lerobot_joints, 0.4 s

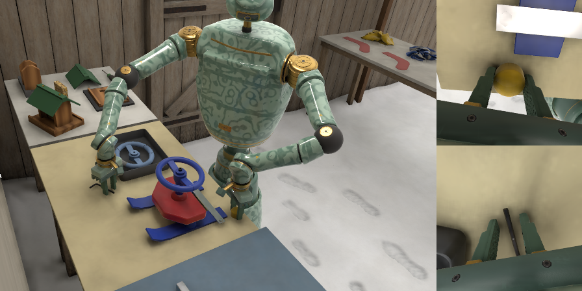R joints 78 25 -106 52 -107 73 -80, 567 -249 812, -1 1 -100, 100 -4 -1, 30. L joints 74 42 -106 103 88 -78 53, 404 207 815, -1 1 -100, -59 -81 -1, 40. Torso joints 373. Base. Camera 1384 599 1788, -75 -38 -55, -50 86 8
{"right_j1.pos": 77.8, "right_j2.pos": 24.9, "right_j3.pos": -106.2, "right_j4.pos": 51.7, "right_j5.pos": -107.4, "right_j6.pos": 72.9, "right_j7.pos": -80.2, "right_grip.pos": 28, "left_j1.pos": 74.5, "left_j2.pos": 42.3, "left_j3.pos": -106.4, "left_j4.pos": 102.5, "left_j5.pos": 88.2, "left_j6.pos": -77.5, "left_j7.pos": 53.4, "left_grip.pos": 36, "t1.pos": 373.2, "forward.pos": 0.0, "left.pos": 0.0, "turn_left.pos": 0.0}

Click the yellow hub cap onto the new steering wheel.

{"right_j1.pos": 79.5, "right_j2.pos": 26.2, "right_j3.pos": -106.5, "right_j4.pos": 54.4, "right_j5.pos": -107.8, "right_j6.pos": 74.0, "right_j7.pos": -79.3, "right_grip.pos": 28, "left_j1.pos": 75.7, "left_j2.pos": 42.9, "left_j3.pos": -106.2, "left_j4.pos": 104.0, "left_j5.pos": 89.4, "left_j6.pos": -78.8, "left_j7.pos": 53.9, "left_grip.pos": 0, "t1.pos": 373.2, "forward.pos": 0.1, "left.pos": 0.0, "turn_left.pos": 0.0}
